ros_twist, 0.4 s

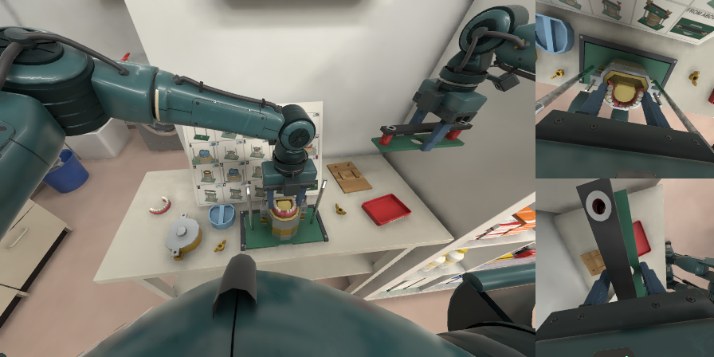R 447 -426 245, 0 -1 -100, -100 1 0, 52. L 385 -88 127, 0 1 -100, -1 -100 -1, 61. Base. Head -7 46. Camera 111 -11 501, 69 -9 -72, -12 -99 0

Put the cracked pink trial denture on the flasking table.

right_twist: {linear: {x: 0.000, y: 0.000, z: 0.000}, angular: {x: 0.00, y: 0.00, z: 0.00}}
right_gripper: {position: 0.040}
left_twist: {linear: {x: -0.007, y: -0.041, z: 0.201}, angular: {x: 0.01, y: 0.00, z: -0.23}}
left_gripper: {position: 0.056}
cmd_vel: {linear: {x: 0.000, y: 0.000}, angular: {z: 0.000}}
head: {pan: 0.00, tilt: 0.00}
